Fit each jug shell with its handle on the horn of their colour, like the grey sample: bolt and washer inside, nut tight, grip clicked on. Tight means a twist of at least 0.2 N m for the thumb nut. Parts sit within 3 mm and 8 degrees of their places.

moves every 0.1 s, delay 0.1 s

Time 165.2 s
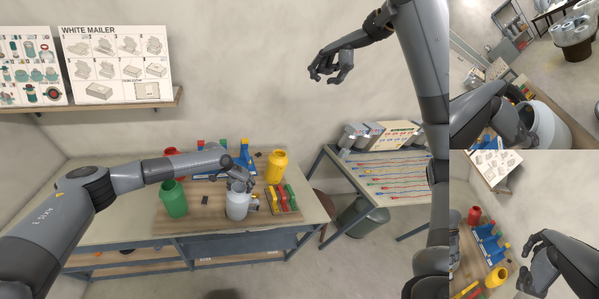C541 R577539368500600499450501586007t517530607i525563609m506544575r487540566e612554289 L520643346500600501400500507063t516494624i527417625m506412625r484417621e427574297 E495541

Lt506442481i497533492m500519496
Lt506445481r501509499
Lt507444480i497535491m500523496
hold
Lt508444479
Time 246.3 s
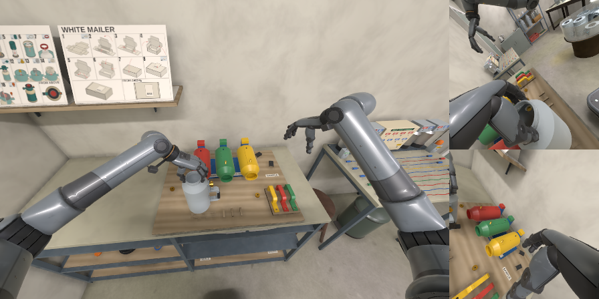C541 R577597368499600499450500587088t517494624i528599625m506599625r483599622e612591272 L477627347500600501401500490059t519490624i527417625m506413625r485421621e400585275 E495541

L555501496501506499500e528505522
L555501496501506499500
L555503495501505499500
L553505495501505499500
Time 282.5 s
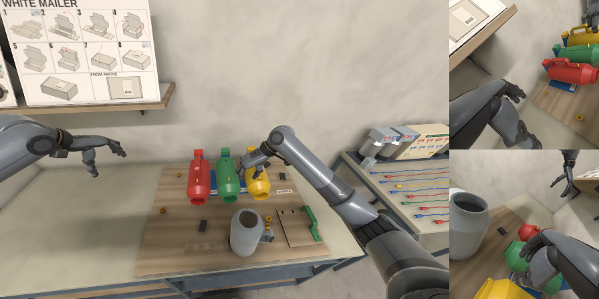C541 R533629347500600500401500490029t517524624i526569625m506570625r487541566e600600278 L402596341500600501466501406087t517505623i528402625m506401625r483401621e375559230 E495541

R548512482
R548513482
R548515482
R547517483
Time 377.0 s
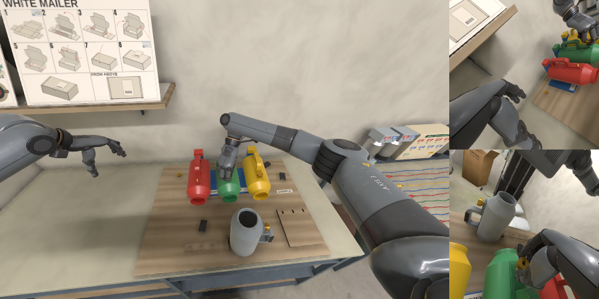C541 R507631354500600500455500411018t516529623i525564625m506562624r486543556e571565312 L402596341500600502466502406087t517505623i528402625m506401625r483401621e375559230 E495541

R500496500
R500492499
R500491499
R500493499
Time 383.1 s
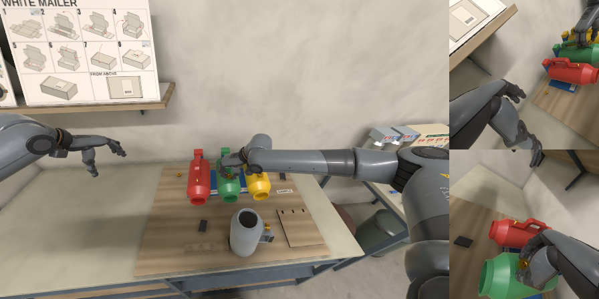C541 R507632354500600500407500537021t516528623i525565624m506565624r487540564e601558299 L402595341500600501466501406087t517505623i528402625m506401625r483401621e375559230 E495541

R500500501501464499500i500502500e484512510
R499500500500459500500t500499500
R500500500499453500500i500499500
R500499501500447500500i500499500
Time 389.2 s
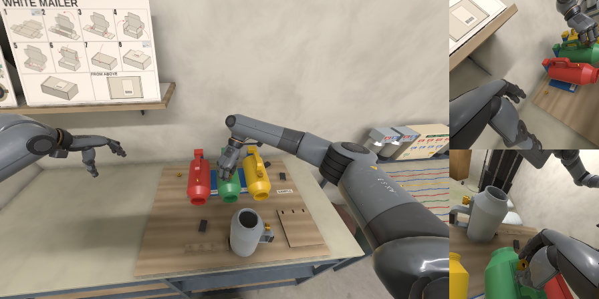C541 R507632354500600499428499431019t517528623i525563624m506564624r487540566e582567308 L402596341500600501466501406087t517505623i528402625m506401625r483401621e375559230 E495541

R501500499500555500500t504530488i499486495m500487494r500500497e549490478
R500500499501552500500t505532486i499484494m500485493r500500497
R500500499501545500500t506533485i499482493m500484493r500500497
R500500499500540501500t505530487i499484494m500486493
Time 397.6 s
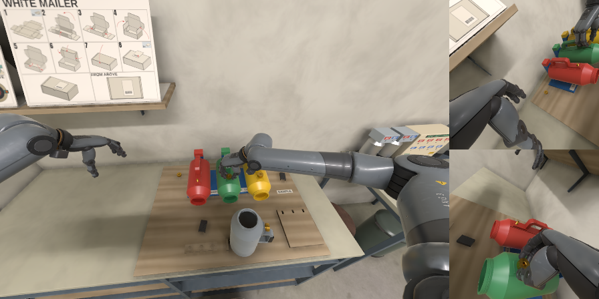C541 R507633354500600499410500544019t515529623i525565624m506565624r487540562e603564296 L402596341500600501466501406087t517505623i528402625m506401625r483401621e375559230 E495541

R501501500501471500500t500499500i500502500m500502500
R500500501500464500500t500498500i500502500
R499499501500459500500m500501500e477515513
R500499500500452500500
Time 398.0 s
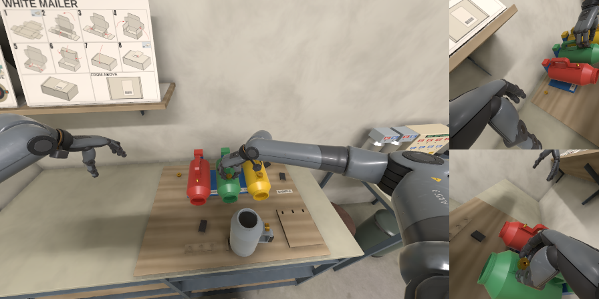C541 R508633354500600500400500502023t515528623i525567624m506568624r487540562e597566301 L402596341500600502466501406087t517505623i528402625m506401625r483401621e375559230 E495541

R500501500500447500500i500499500m500499500
R499499501500445500500t500499500m500499500r500500501
R499500500500448499500t502503501i500498501m500498501r500500504
R500499500500459499500t502504501i500497501m500496501r500500504
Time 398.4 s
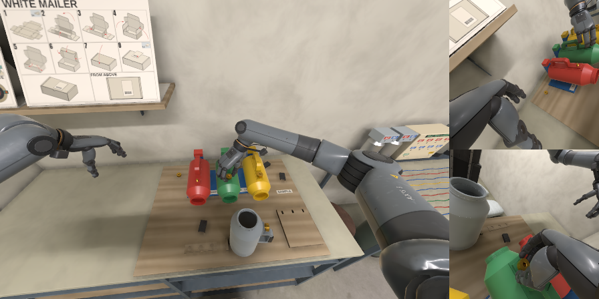C541 R507633354499600500427499432024t515526623i525567624m506567624r487540563e577570309 L402596341500600501466501406087t517505623i528402625m506401625r483401621e375559230 E495541

R500499500500475499500t501499500i500496500
R501500500500499499500t501507498i500497499m500498499e497497502
R502501499500521499500t502520493i499492497m500493496r500500498e522497495
R502500499500539499500t503530489i499489496m500489494r500500497
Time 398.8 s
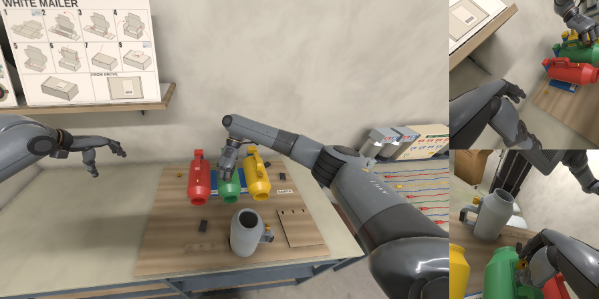C541 R507632354500600499443499418020t516528623i525564624m506564624r487540566e576568310 L402596341500600501466501406087t517505623i528402625m506401625r483401621e376559230 E495541

R501500499500550500500t505533486i499485495m500486493
R500499499500555500500t506538481i499481492m500482491r500500497
R500499499500554500500t506537483i499482493r500500497e544491478
R500500499500548500500i498481493
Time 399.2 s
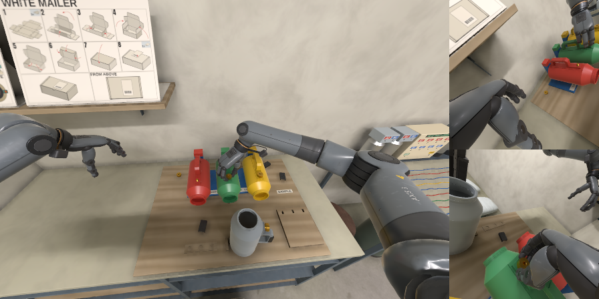C541 R507633354501600499403500476016t516531622i525564624m506564624r487540563e594567302 L402596341500600501466501406087t517505623i528402625m506401625r483401621e375559230 E495541

R500500499501543500500t506534484i499482493m500483492r500500497
R500499499501538501500t505530488i499485495m500486495
R500499499500531501500t504526490i499487496m500488496r500501497
R500499499500522501500t504523492i499488496m500489496
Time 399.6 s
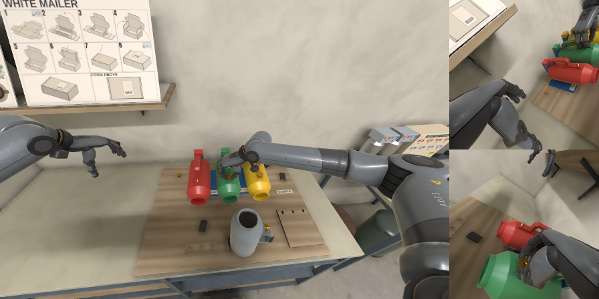C541 R508633354500600499407500536016t516531623i525564624m506564624r487541559e603565296 L402596341500600501466501406087t517505623i528402625m506401625r483401621e375559230 E495541

Rt503519493i499490497m500490496r500501498
Rt503517495m500491497r500501499
Rt503516495i499491497r500501499
Rt503518494i499490497m500490496r500501499
Rt502510497i500495498m500495498
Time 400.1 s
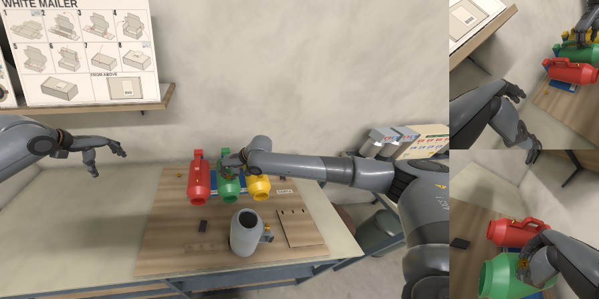C541 R508633354499600499412500548017t516530623i525564624m506564624r486543557e604566295 L402596341500600501466501406087t517505623i528402625m506401625r483401621e375559230 E495541

Rt500501500i500501500m500501500r500499500
R500499500500492499500t500499500r500499501
R501500500500476499500t500499500i500501500m500502500
R501500500500464500500t500498500i500502500m500502500
R500500501500458500500t500498500i500503500m500502500
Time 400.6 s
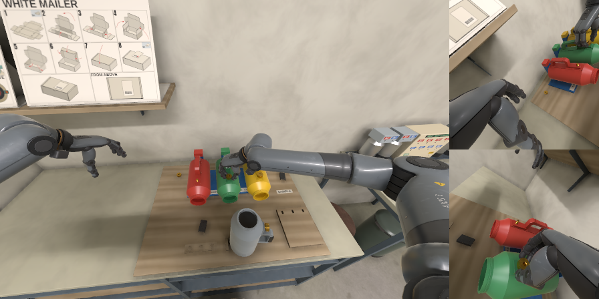C541 R508633354501600499404501527021t516529623i525566624m506567624r487542557e601564298 L402596341500600502466501406087t517505623i528402625m506401625r483401621e375559230 E495541

R499499500500453500500t500497500i500503500m500503500
R499499500500450500500i500501500m500502500
R500499500500447500500t501500500m500500501r500499507
R500500500500446500500t501505500i500496500m500495500r500499509e450502521
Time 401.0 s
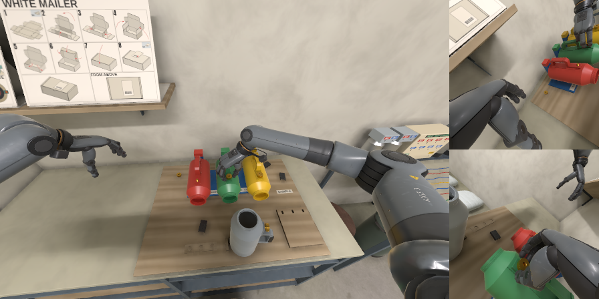C541 R507633354500600500409500459027t516526623i526569625m506569624r487542557e586568306 L402596341500600501466501406087t517505623i528402625m506401625r483401621e375559230 E495541

R500500500500446500500i500496500r500499508
R500500500500466499500t500501500i500496500m500494499
R500500500499498499500i500501500m500499500
R501500500500527499500t501522493i499491497m500490496r500500499
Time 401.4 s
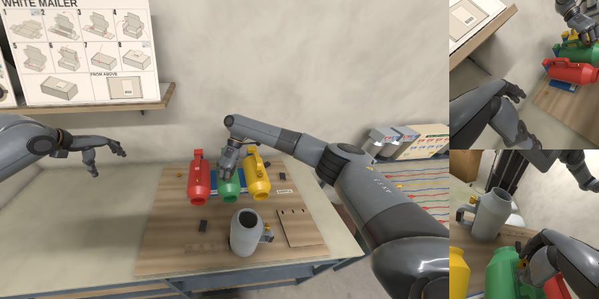C541 R507632354499600499447499415021t517528624i525565625m506565625r487540566e574568310 L402596341500600501466501406087t517505623i528402625m506401625r483401621e376559230 E495541

R502500499500545499500t504540481i499482493m500482491r500500497e544499486
R502500499500552500500t507546474i498477490m500478488
R501500499500554500500t507541478i498479492r500500497e548489479
R500500499500551500500t508539480m500478489r500500497
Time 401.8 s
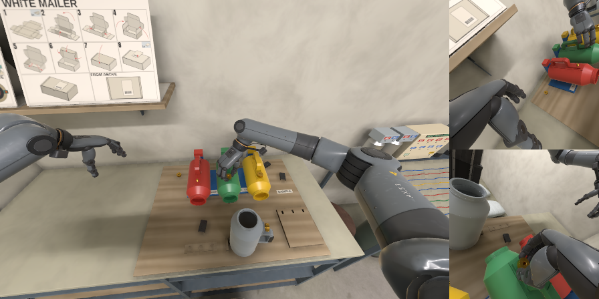C541 R507633354500600499407500464015t515533622i525564624m506565624r487540564e592566303 L402596341500600501466501406087t517505623i528402625m506401625r483401621e375559230 E495541

R500500499501545500500t507536482i498480493m500480490r500500497
R500500499501541500500t506529488i499485495m500485493
R500499499500535501500t502513496i500494498m500493498r500500501
R500499499500528501500t500500499i500501500m500501500
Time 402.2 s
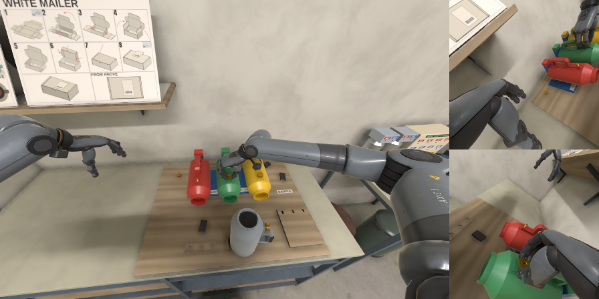C541 R508633354501600499404501528016t515532623i525564624m506564624r487540561e602562298 L402596341500600501466501406087t517505623i528402625m506401625r483401621e375559230 E495541

R500500499500510500500t500499500i500501500
R500500500501488500500t500499500i500502500m500501500
R501501500501473500500t500499500i500502500m500502500
R500500501500465500500t500498500i500504500m500503500
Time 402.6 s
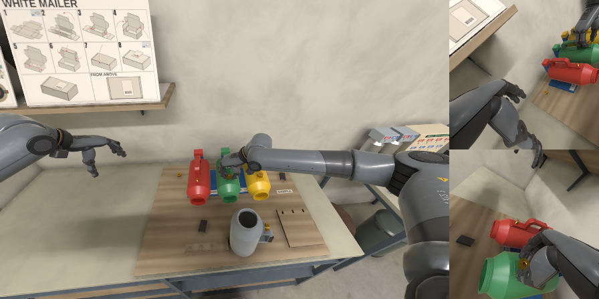C541 R508633354500600500405500531021t515529623i525566624m506567625r487540562e601561299 L402596341500600502466501406087t517505623i528402625m506401625r483401621e375559230 E495541

R500500501500460500500m500503500e479516512
R499499500500454500500i500501500
R500500500500448500500i500499500m500499500
R500499501500445500500t501498500i500498500m500499500r500500502
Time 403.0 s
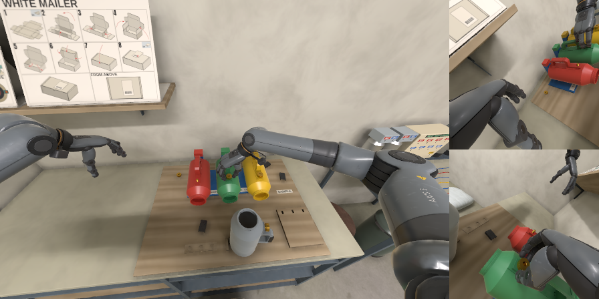C541 R507633354500600500405500470026t515527623i526569624m506570625r487540562e589567305 L402596341500600502466501406087t517505623i528402625m506401625r483401621e375559230 E495541

R499500500500447500500t502501501m500497500r500500504
R499500500500457499500t501503501i500496501m500495500r500500504
R500499500500471499500t501499500i500496500m500495500
R501499500500494499500i500495500m500496500
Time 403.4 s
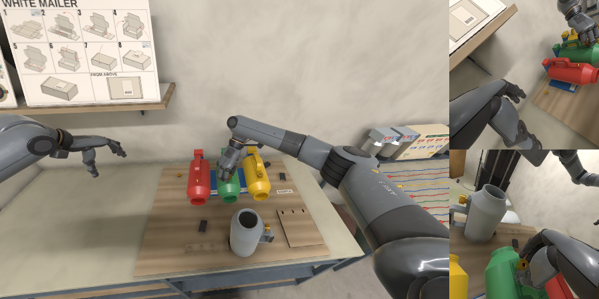C541 R507633354499600499446499416023t517527624i525566625m506566625r487540566e572569310 L402596341500600501466501406087t517505623i528402625m506401625r483401621e376559230 E495541

R502500500500517498500t501512497i500496498m500496498r500500499e516499496
R502500500500536499500t502526492i499491497m500491496r500500497
R502500499500549500500t504536485i499485494m500486492e549497484
R501500499500554500500t506537483i499482493m500483492r500500497
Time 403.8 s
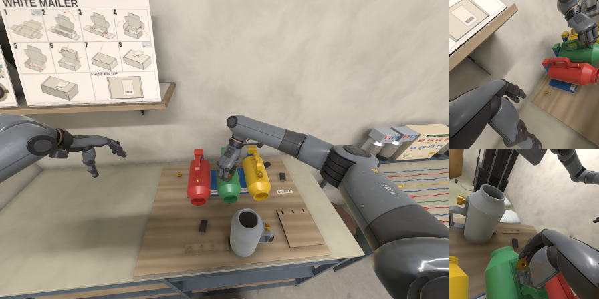C541 R507633354500600499423499437017t516530623i525564624m506563624r487540565e584568307 L402596341500600501466501406087t517505623i528402625m506401625r483401621e375559230 E495541

R500500498500554500500t507538482i498480492m500482491r500500497
R500500498501550500500t507538482r500500497
R500500499501544500500t506535484i498481493m500483492r500500497
R500500499500539501500t504522492i499488496m500490495r500500499e519490488
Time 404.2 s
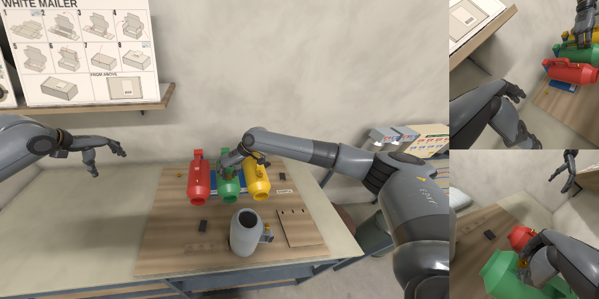C541 R508633354501600500400501507016t516531623i525564624m506563624r487540561e600564299 L402596341500600501466501406087t517505623i528402625m506401625r483401621e375559230 E495541

R500500499500533501500t501504499i500498499m500498499r500500501
R500500499500520501500t500499500i500501500m500501500r500500502
R500500499500499500500t500499500i500501500m500501500
R500500499500480500500t500499500i500502500m500501500
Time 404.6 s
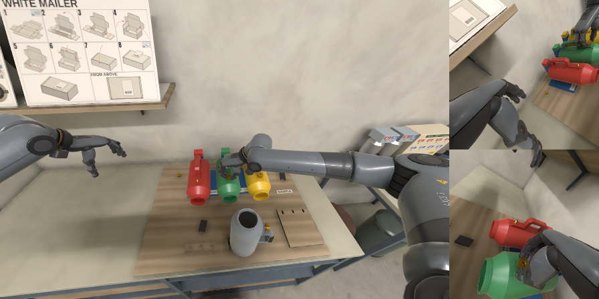C541 R508633354500600499410500543020t515529623i525566624m506565624r487540562e603563297 L402596341500600501466501406087t517505623i528402625m506401625r483401621e375559230 E495541

R500501500500468500500t500498500i500502500m500502500
R500500501501463500500t500497500i500502500e483508511
R499499501501457500500i500501500m500502500e475519513
R500499500500451500500i500499500m500501500
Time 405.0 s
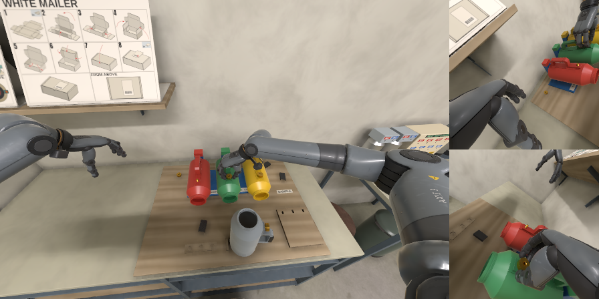C541 R508633354500600500400500497025t515527623i525568624m506567624r487540562e596566301 L402596341500600501466501406087t517505623i528402625m506401625r483401621e375559230 E495541

R500500500499446500500t501499500i500499500r500500502
R500499501500445500500i500501500r500500503
R499499500500451500500t501504500i500496500m500496500r500500504
R500500500500463499500e461495512
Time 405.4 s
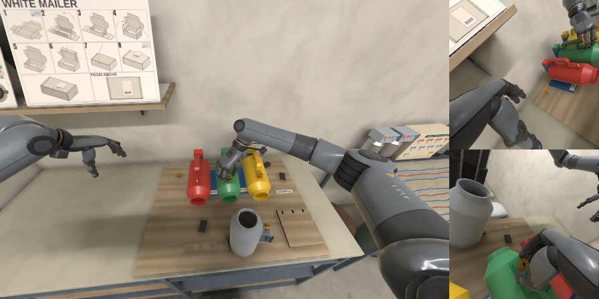C541 R507633354499600499431499428026t516526623i525568624m506568624r487540564e576570309 L402596341500600501466501406087t517505623i528402625m506401625r483401621e375559230 E495541

R501500500t500501500m500496500
R501500500500506499500t501504499i500499499m500499499
R501500499501527499500t503525492i499490497m500490496r500500498
R502500499501543499500t506542479i498481492m500482490r500500497
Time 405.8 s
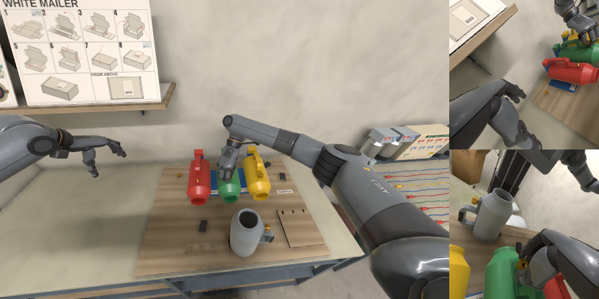C541 R507633354499600499441499420020t517528623i525564624m506564624r487540566e577569309 L402596341500600501466501406087t517505623i528402625m506401625r483401621e376559230 E495541

R501500499500552500500t508548471i498475489m500477488e551496481
R501500499500555500500t508545473m500478488r500500497
R500500499500552500500t508544475i498474489m500477488r500500497
R500500499500546501500t508540478i498476490m500478489
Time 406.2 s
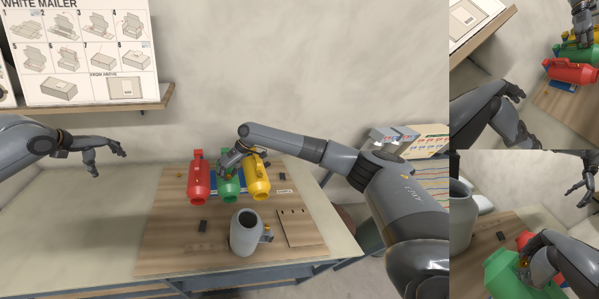C541 R507633354501600499402501482015t515532622i525564624m506564623r487540563e596566301 L402596341500600501466501406087t517505623i528402625m506401625r483401621e375559230 E495541

R500500499500542501500t507536482i498480493m500482492r500500497
R500500499500536500500t507531487i499484495m500485494
R500499499500529500500t506524491i499488496m500488496r500501497
R500499499501518501500t505519494i499489497m500490497
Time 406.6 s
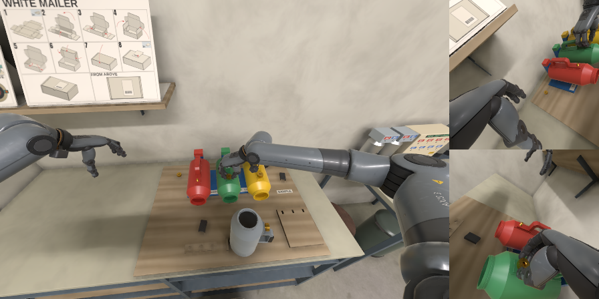C541 R507633354500600499408501538016t515531623i525564624m506564624r487540559e603565296 L402596341500600501466501406087t517505623i528402625m506401625r483401621e375559230 E495541

R500500499501508501500t504515495i499491497m500492497r500501498
Rt503514496i499492497r500501499
Rr500501499
hold
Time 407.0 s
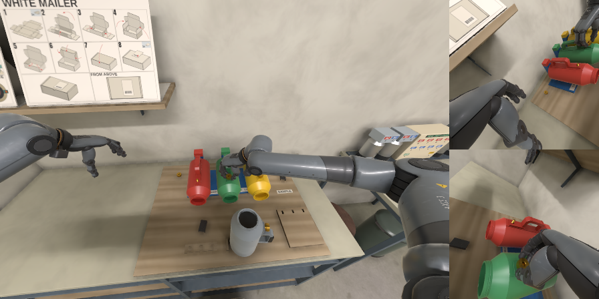C541 R507633354499600499413500549017t517530623i525564624m506563624r487542557e604566295 L402596341500600501466501406087t517505623i528402625m506401625r483401621e375559230 E495541

Rt501507498i500497499m500497499
Rt500501500i500501501m500501501r500499500
Rt500499500i500502501
Rt500499500i500502500m500502500
Rt500498500i500502500m500502500
Rt500498499i500503499m500503499
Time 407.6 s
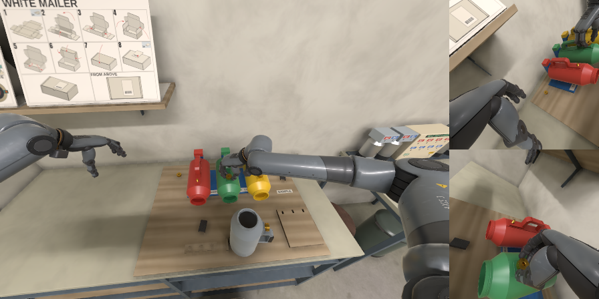C541 R507633354499600500413500549022t516528623i525566625m506566624r487541557e604566295 L402596341500600501466501406087t517505623i528402625m506401625r483401621e375559230 E495541

Ri500502500
R500500500500499499500i500501500
R501500500500487499500t501498500r500499503
R501500501500471500500t501499501m500500501r500499505
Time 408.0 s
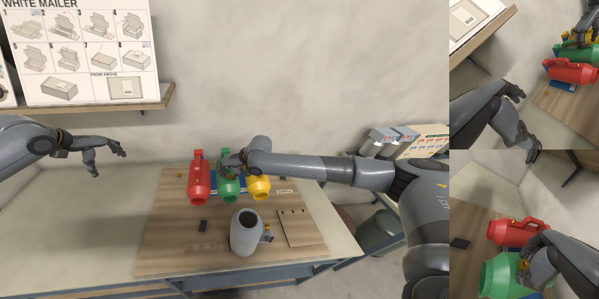C541 R507633354500600499411501546026t516526622i525569624m506568624r487541557e603565296 L402596341500600501466501406087t517505623i528402625m506401625r483401621e375559230 E495541

R501500501500462500500m500500501r500499505
R500499501500457500500r500500504e479511513
R499499500500454500500r500500504
R499499500500450500500
